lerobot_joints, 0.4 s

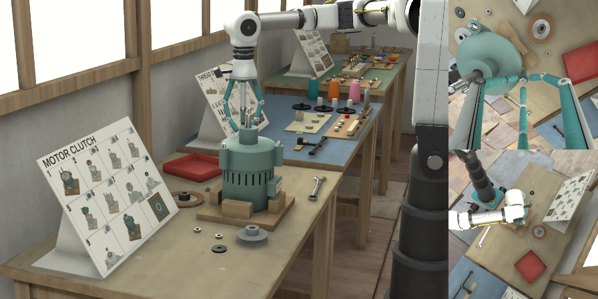R joints 78 58 -82 95 -97 88 -68, 517 -274 218, -1 0 -100, 26 -96 0, 27, tips 0 -20 199, 17 10 199, -17 10 200. Torso joints 406. Base. Camera 59 1417 696, 28 -91 -29, -96 -29 1
{"j1.pos": 78.2, "j2.pos": 57.7, "j3.pos": -82.2, "j4.pos": 94.9, "j5.pos": -96.9, "j6.pos": 87.9, "j7.pos": -68.5, "grip.pos": 16, "thumb_x.pos": 0.0, "thumb_y.pos": -20.2, "thumb_z.pos": 199.3, "index_x.pos": 17.4, "index_y.pos": 10.2, "index_z.pos": 199.3, "middle_x.pos": -17.0, "middle_y.pos": 9.8, "middle_z.pos": 199.5, "t1.pos": 406.2, "forward.pos": 0.0, "left.pos": 0.0, "turn_left.pos": 0.0}

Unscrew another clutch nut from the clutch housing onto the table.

{"j1.pos": 78.0, "j2.pos": 57.7, "j3.pos": -81.7, "j4.pos": 95.0, "j5.pos": -97.0, "j6.pos": 88.0, "j7.pos": -14.5, "grip.pos": 16, "thumb_x.pos": 0.0, "thumb_y.pos": -20.0, "thumb_z.pos": 199.2, "index_x.pos": 17.3, "index_y.pos": 10.3, "index_z.pos": 199.3, "middle_x.pos": -17.4, "middle_y.pos": 9.8, "middle_z.pos": 199.5, "t1.pos": 405.9, "forward.pos": 0.0, "left.pos": -0.1, "turn_left.pos": 0.0}
